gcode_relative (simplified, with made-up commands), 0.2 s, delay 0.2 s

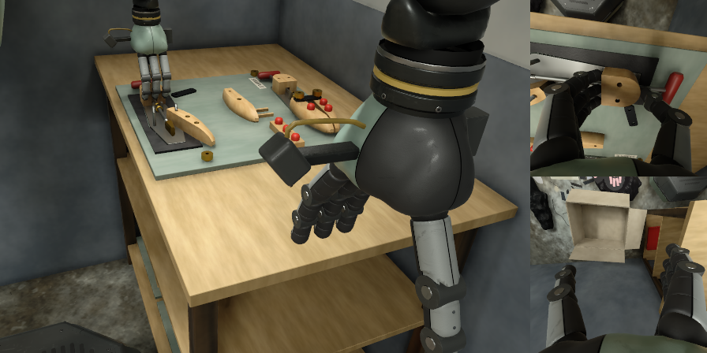R 376 -571 220, 0 0 -100, 0 100 0, 126, tips 0 -75 145, 23 74 147, 0 74 147, -23 74 147. L 383 274 54, -1 -1 -100, -3 100 -1, 55, tips 0 40 145, 23 -32 147, 0 -32 147, -23 -33 147. Base. Camera 181 -767 467, 38 76 -53, 91 -41 6

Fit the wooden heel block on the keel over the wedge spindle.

T2 G91 G1 X19.9 Y-10.7 Z7.1 A0.0 B-0.2 C-9.8 S66.1
T2 M100 (thumb) 0.0 5.6 0.0
T2 M100 (index) 0.0 -7.2 0.0
T2 M100 (middle) 0.0 -6.2 0.0
T2 M100 (ring) 0.0 -5.6 0.0
